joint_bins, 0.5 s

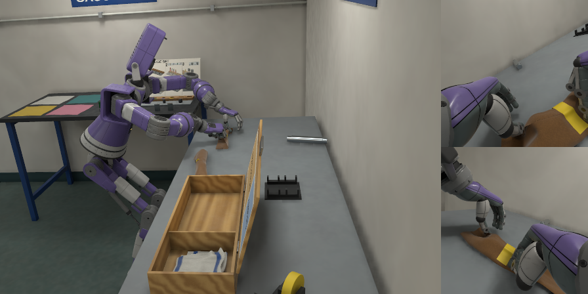R joints 110 46 -99 121 -162 48 -80, 531 -18 872, 20 42 -88, 95 15 29, 0, tips 21 44 80, 19 40 121, 6 44 74, -10 40 66. L joints 116 46 -98 110 36 -49 79, 596 82 888, 20 -21 -96, -96 16 -24, 30, tips 15 -24 124, 21 -69 125, 4 -69 125, -12 -70 122. Torso joints 361. Base. Camera 795 -2041 1628, -12 92 -37, 99 11 -6

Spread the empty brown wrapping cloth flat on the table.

128 128 128 128 128 128 128 0 128 128 128 128 128 128 128 128 128 128 128 128 128 136 128 128 131 134 121 79 128 128 128 128 128 128 128 128 128 128 128 128 128 128 128 128
